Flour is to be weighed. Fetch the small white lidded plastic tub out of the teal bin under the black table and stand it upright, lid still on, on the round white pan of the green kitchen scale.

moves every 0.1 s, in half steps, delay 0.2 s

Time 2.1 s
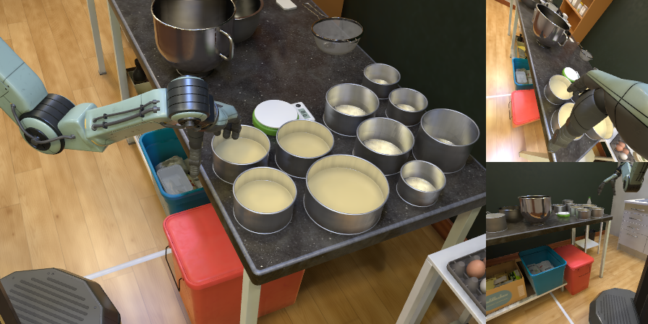C544 R488702461500600500537500593115t519487648i527625649m505626650r484626645e409682456

hold
R496504511501504498500
R491510529501508498500
R480516551499512497500
R471520571499516497500
R465524583498518499500
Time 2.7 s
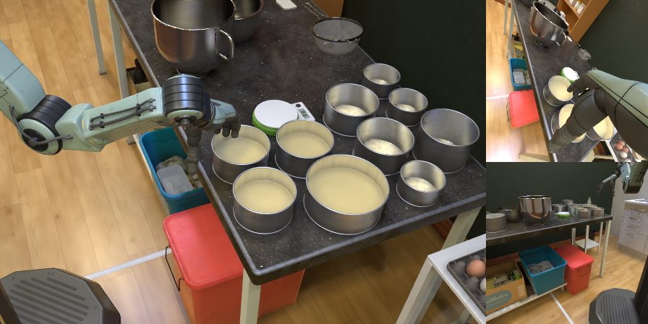C544 R487704465501600500541499591115t519487648i527625649m505626650r484626645e406684457

R459524589497516501500
R456522590498514503500
R456522590497514505500
R454520589497514505500
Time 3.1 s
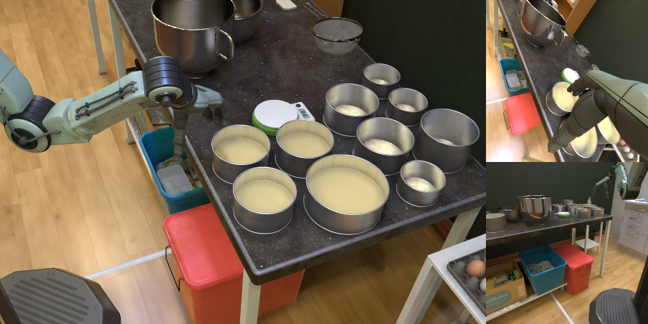C544 R479709483501600498552501585115t519487648i527625649m505626650r484626645e395693467

R451518587498514503500
R449518586499514502500
R449518586499516502500
R448516588499516502500
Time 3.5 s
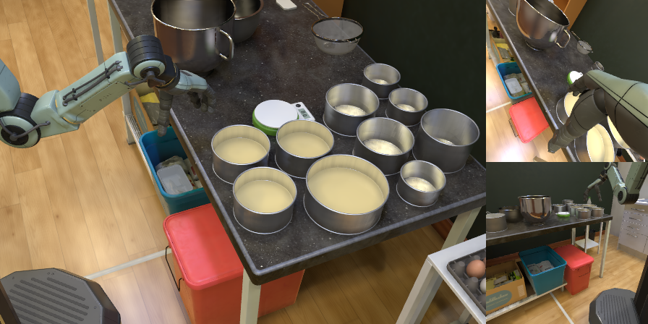C544 R467714505497600495562505578115t519487648i527625649m505626650r484626645e381700478

R446516587499514502500
R446518584500512500500
R446518584502512501500
R444516583502514501500
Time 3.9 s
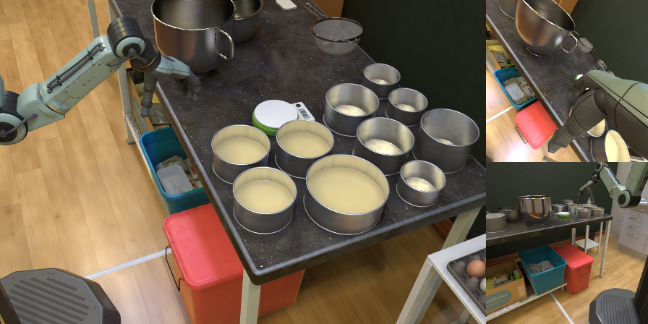C544 R457717522496600494570507571115t519487648i527625649m505626650r484626645e372702482

R442516582500514500500
R442518582500512500500
R442518582503512499500
R440518581503512499500
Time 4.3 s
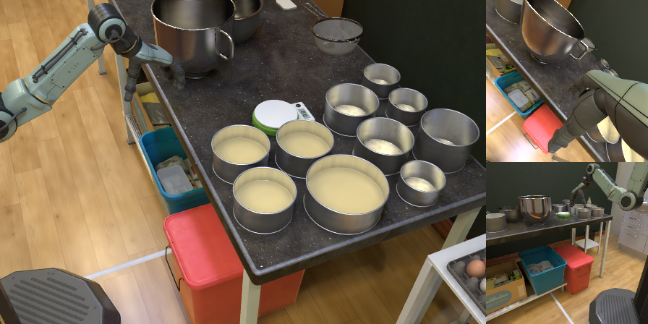C544 R443721543495600494578507562115t519487648i527625649m505626650r484626645e362704484

R439516580503512499500
R437518579503512499500
R438518578504512497500
R440518579505512496500
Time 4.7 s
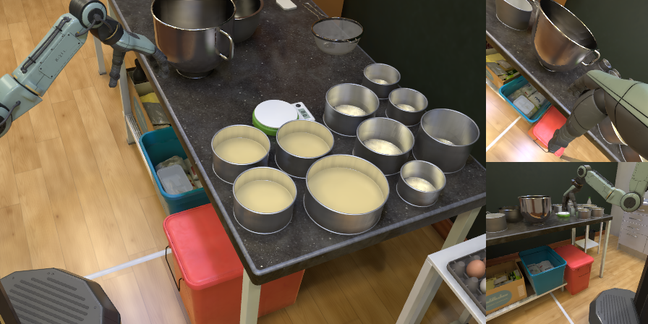C544 R432725559496600496583506555115t519487648i527625649m505626650r484626645e358704486

R440518579504512497500
R444514572504510497500
R452512560504508497500
R466510545504506497500
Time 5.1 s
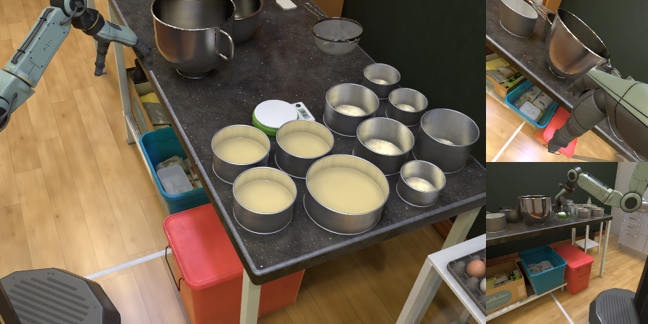C544 R417729578499600498588502547115t519487648i527625649m505626650r484626645e356703491

R479506529504504497500
R489502515
hold
R500500500
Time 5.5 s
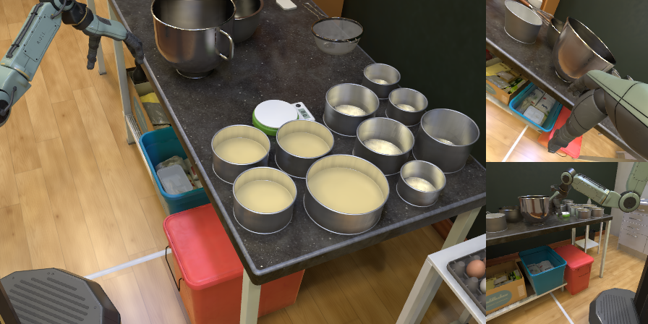C544 R412730585501600500590500543115t519487648i527625649m505626650r484626645e355703493

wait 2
R500502500
R500506500e501506503
R500514500e501514503
R500520500e501520503
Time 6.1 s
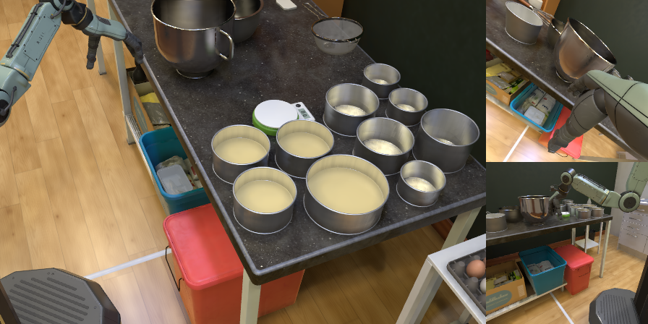C544 R412731585500600500590500544115t519487648i527625649m505626650r484626645e355703493

R500524500e501526503
R500530500e501532503
R500538500500502500500e500538500
R500544500e500540500
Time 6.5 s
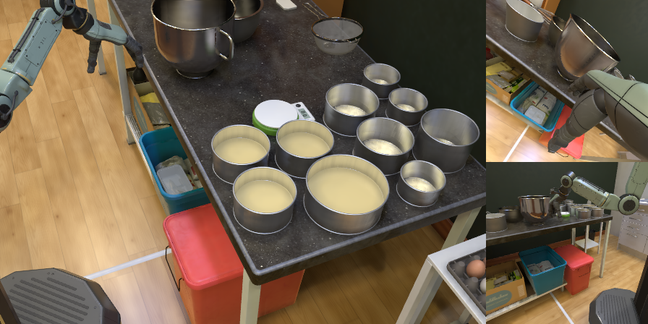C544 R412735585500600500590500544115t519487648i527625649m505626650r484626645e355707494

R500548500e499542497
R500550500e499542497
R500544500e499542497
R500542500e500540500
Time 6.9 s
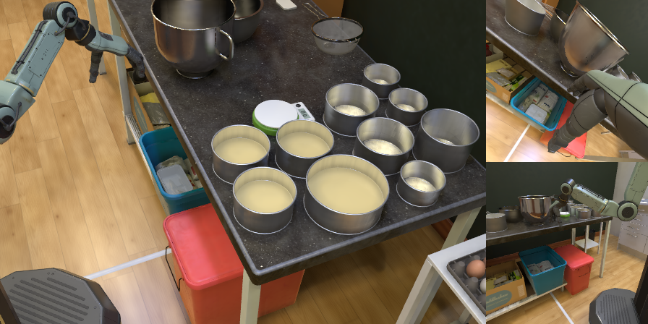C544 R412746585500600500590500543115t519487648i527625649m505626650r484626645e355718493

R500540500e500540500
R500540500e500540500
R500540500e500540500
R500538500e500540500
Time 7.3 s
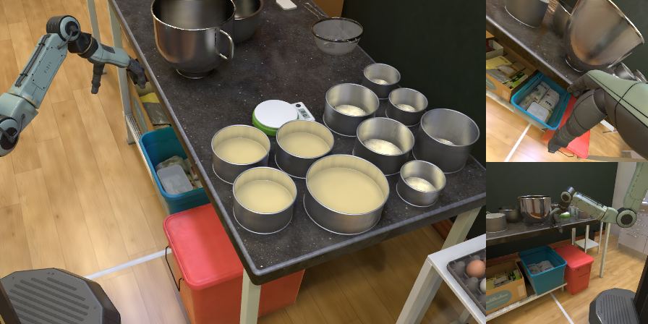C544 R412755585500600500590500543115t519487648i527625649m505626650r484626645e355727493

R500540500e500540500
R500538500e500540500
R500538500e500540500
R500540500e500540500
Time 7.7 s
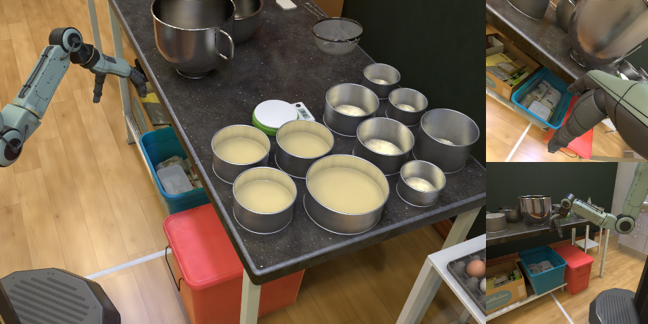C544 R412763585500600500590500543115t519487648i527625649m505626650r484626645e355734493

R500540500e500540500
R500540500e500540500
R500538500e500540500
R500538500e500540500
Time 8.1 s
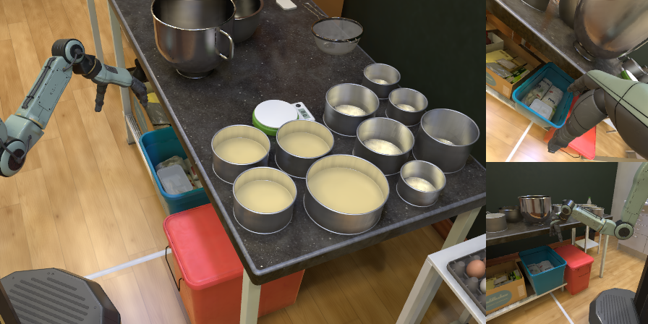C544 R412772585500600500590500543115t519487648i527625649m505626650r484626645e355743493

R500538500e500540500
R500542500e500540500
R500542500e500540500
R500540500e500540500
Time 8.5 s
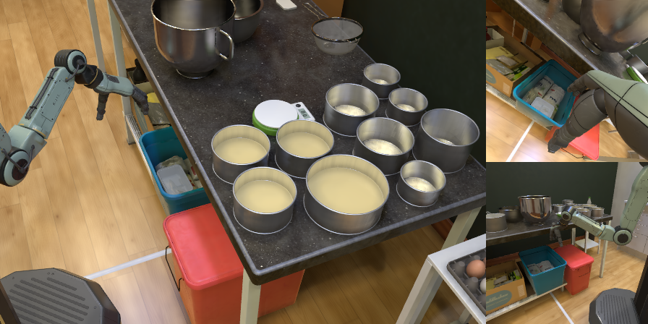C544 R412781585500600500590500543115t519487648i527625649m505626650r484626645e355752493

R500538500e500540500
R500538500e500540500
R500538500e500540500
R500540500e500540500
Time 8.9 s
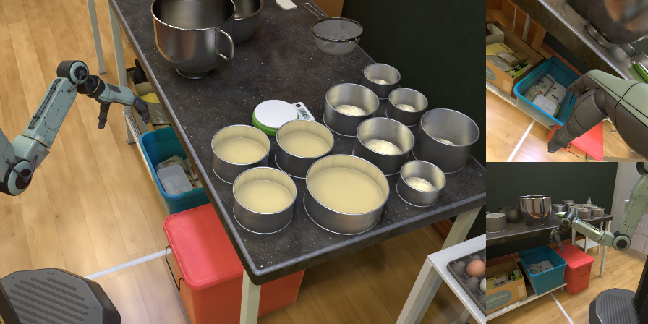C544 R412791585500600500590500543115t519487648i527625649m505626650r484626645e355763493

R500540500e500540500
R500540500e500540500
R500538500e500540500
R500538500e500540500
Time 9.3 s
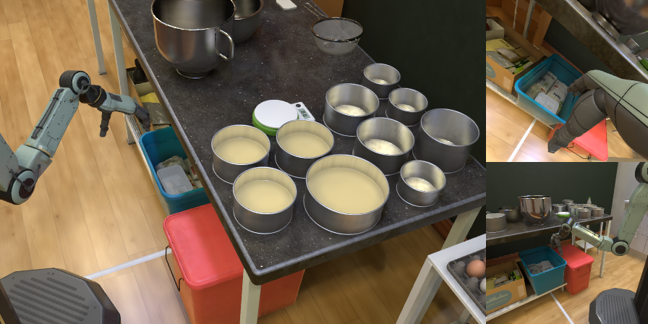C544 R412800585500600500590500543115t519487648i527625649m505626650r484626645e355771493

R500540500e500540500
R500540500e500540500
R500540500e500540500
R500540500e500540500
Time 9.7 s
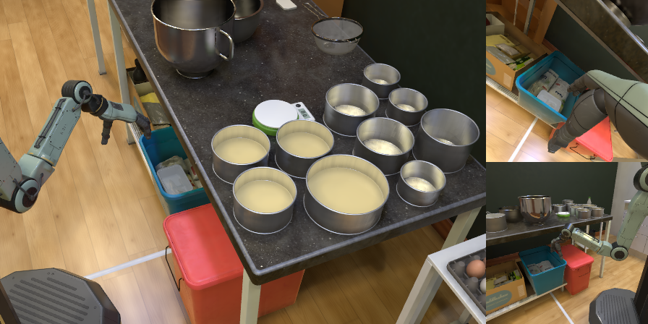C544 R412807585500600500590500543115t519487648i527625649m505626650r484626645e355778493

R500540500e500540500
R500538500e500540500
R500540500e500540500
R500540500e500540500
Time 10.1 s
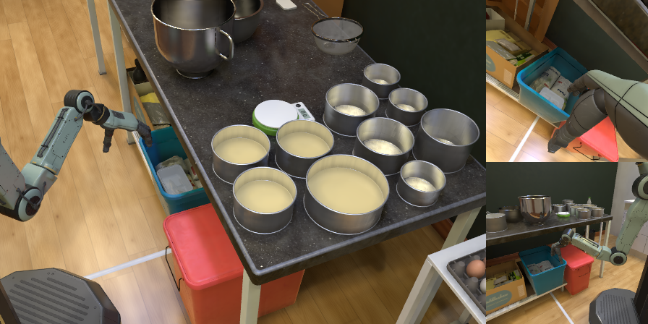C544 R412817585500600500590500543115t519487648i527625649m505626650r484626645e355789493

R498540499e500540500
R500534500e500540500
R500528500e503540504
R500522500e503532504
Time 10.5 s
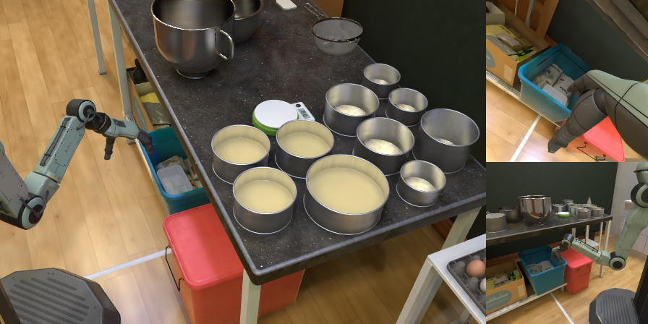C544 R412825585500600500590500543115t519487648i527625649m505626650r484626645e355796493

R500516500e502520501
R500510500e500508500
hold
hold
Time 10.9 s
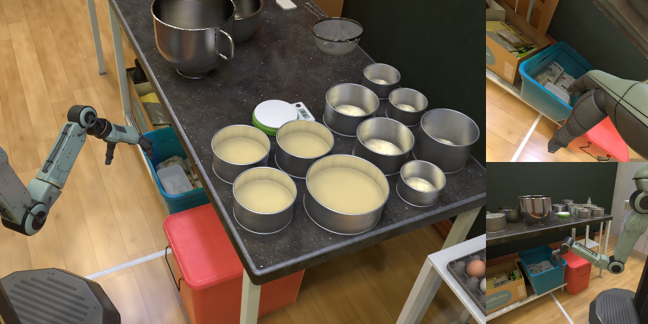C544 R412830586500600500590500543115t519487648i527625649m505626650r484626645e356803494

hold
R500504500
R500514500e500514500
R500528500e500530500
R500536500e500538500
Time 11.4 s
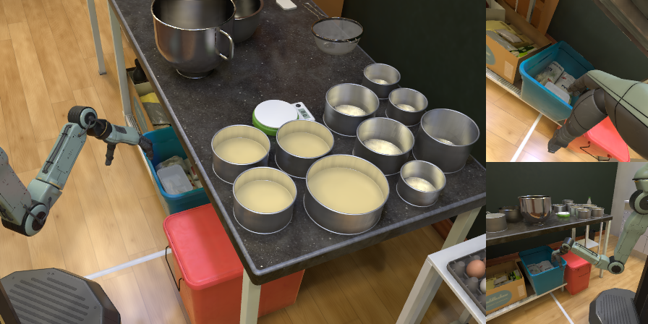C544 R412831586500600500590500543115t519487648i527625649m505626650r484626645e355803494

R500532500e500534500
R500518500e500520500
R500504500
hold
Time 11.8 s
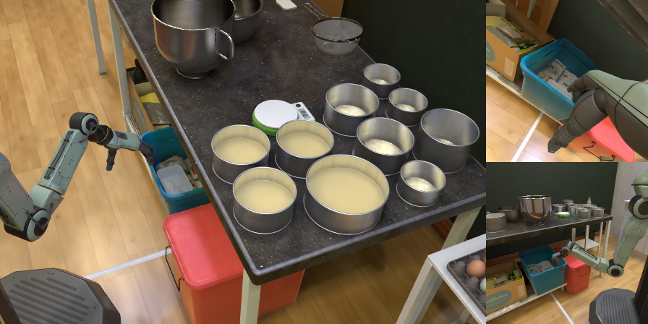C544 R412837585500600500590500543115t519487648i527625649m505626650r484626645e355810494

hold
hold
R518504508
R538504519
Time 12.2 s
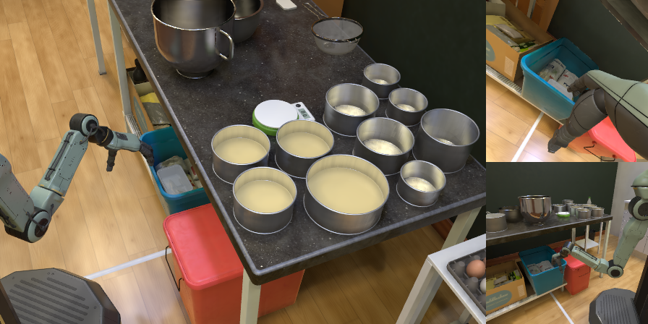C544 R412838585500600500590500543115t519487648i527625649m505626650r484626645e355811494

R558506531
R572508538
R584510543
R588510547
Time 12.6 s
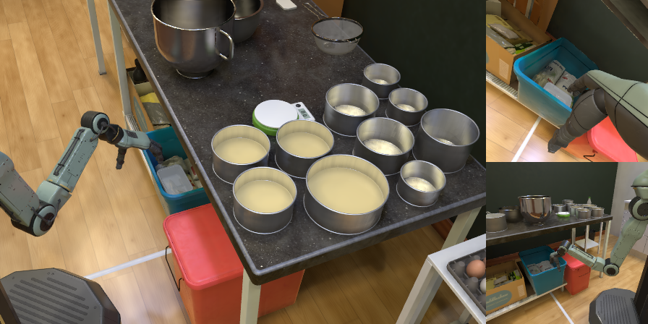C544 R421839590500600500590500543115t519487648i527625649m505626650r484626645e359809499

R592510549
R591514547
R586530544
R579546540
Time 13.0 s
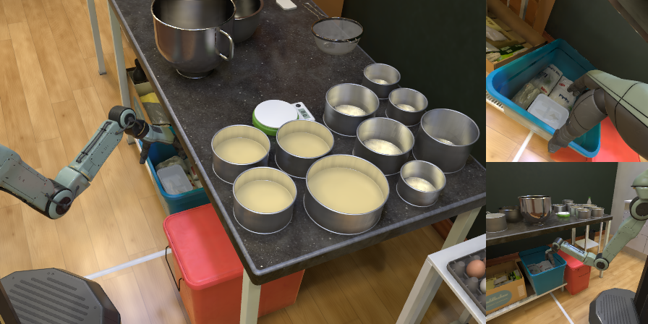C544 R443842602499600499590501543115t519487648i527625649m505626650r484626645e373802514

R565564532
R548574525
R539576517
R531568515
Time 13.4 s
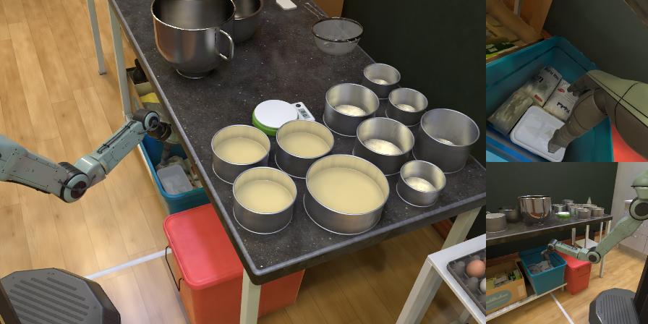C544 R457853608499600499590501543115t519487648i527625649m505626650r484626645e380796521

R522554510
R513536505
R506520501
hold
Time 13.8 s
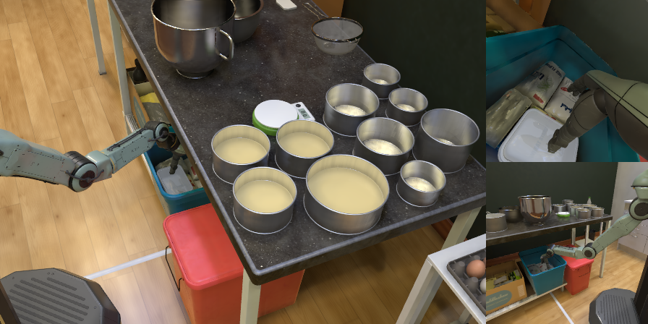C544 R463866611500600500590501543115t519487648i527625649m505626650r484626645e386790527

hold
hold
R499500502
R501504503
R503508504500498500500
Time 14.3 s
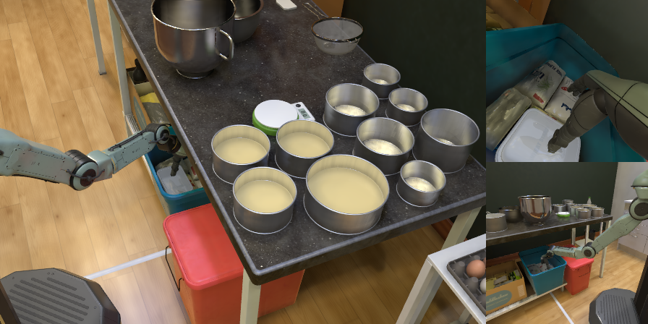C544 R463868611500600500590500543115t519487648i527625649m505626650r484626645e387790527

R503510502
R503510502500498500500
R503508502
R503508502
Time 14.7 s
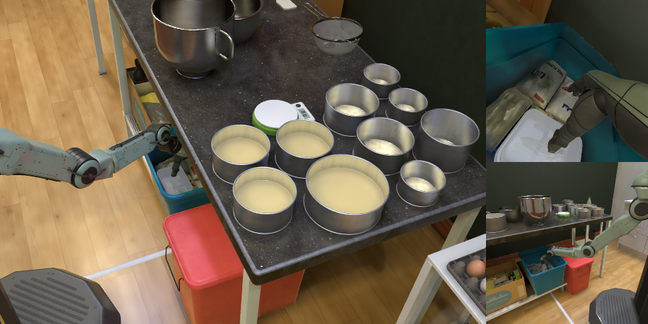C544 R464870612500600500590500544115t519487648i527625649m505626650r484626645e389788529

R502508501
R500508500
R498508499
R500508500
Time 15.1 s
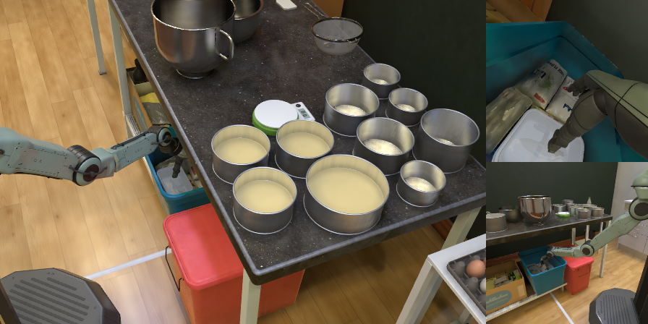C544 R464872612500600500590500544115t519487648i527625649m505626650r484626645e389787530

R499506502
R500508500
R500508500
R500508500
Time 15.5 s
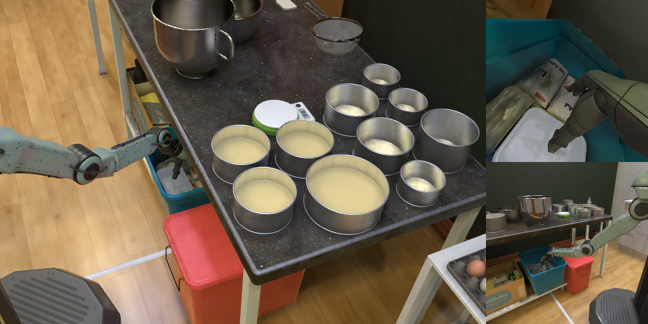C544 R464873612500600500590500544115t519487648i527625649m505626650r484626645e390786530

R500510500
R500500500
hold
Rt501502501
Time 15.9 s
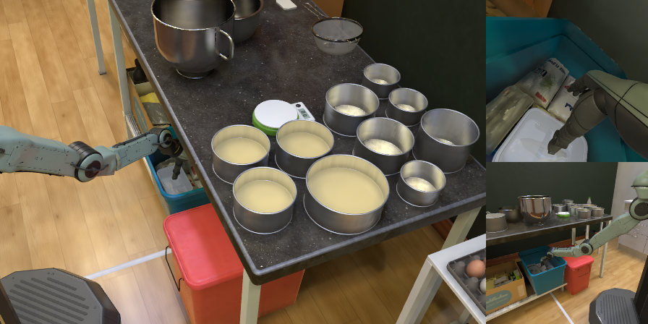C544 R465874612499600500590501544115t519486647i527625649m505626650r484626645e391785531

hold
hold
hold
R506502501t501502501
R511502504
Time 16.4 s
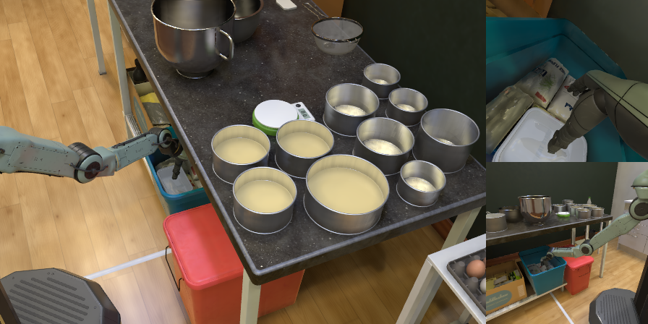C544 R464874612500600500590500544115t519486647i527625649m505626650r484626645e390785531

R517500507
R518502508t501503501
R518500508t500504501
R513500505
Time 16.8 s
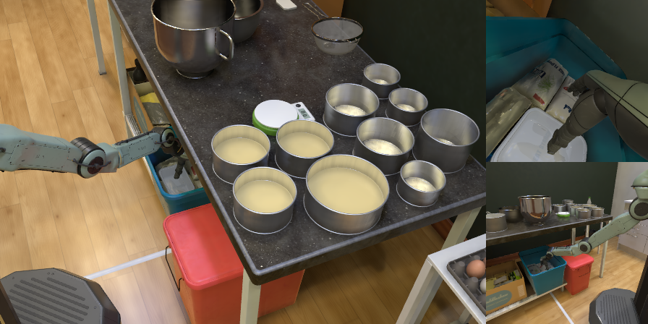C544 R468874613500600500590500544115t520486647i527625649m505626650r484626645e394780535

R508496502t500503501
R500490500
R489488496
R475490488t500499500
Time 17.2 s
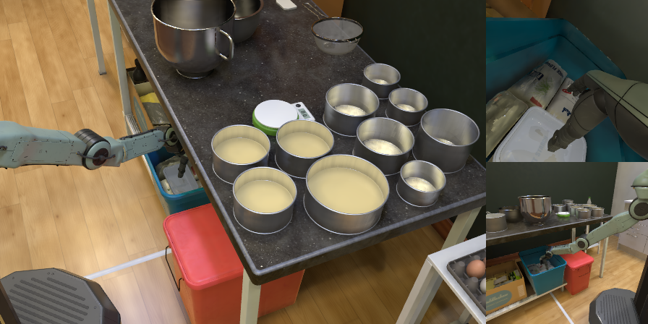C544 R469872614500600500590500544115t520489648i527625649m505626650r484626645e396778536

R460492482t499498499
R448496478
R448500478
R456502480t500499500
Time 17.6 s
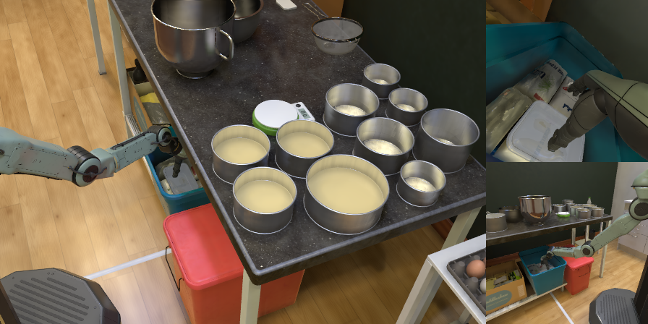C544 R461871611500600500590500544115t520488648i527625649m505626650r484626645e386791527

R468504487
R482506492
hold
R498502499
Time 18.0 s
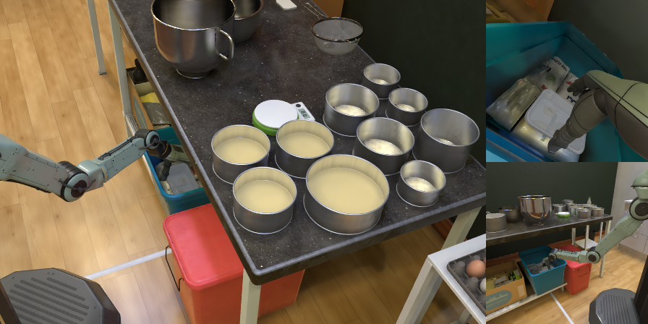C544 R454871608501600500590499544115t519487647i527625649m505626650r484626645e381796522

hold
hold
R499510502
R498518503500502500500
R497522501
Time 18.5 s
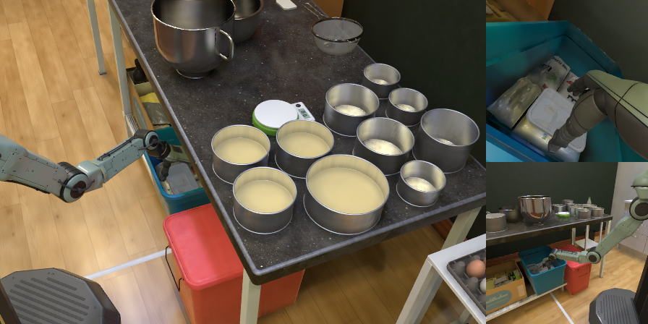C544 R454872607500600500590500544115t519487647i527625649m505626650r484626645e380796521

R500522500500502500500
R500520500
R500516500
R500512500
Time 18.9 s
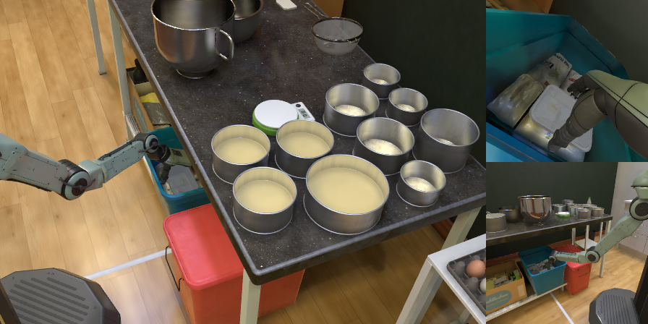C544 R454877608500600500590500543115t519487647i527625649m505626650r484626645e381795523

R500504500
hold
Rt500501501i500498501m500498500r500498500
Rt500505501i500495501m500495500r500495500
Rt500508501i500492501m500492500r500492500
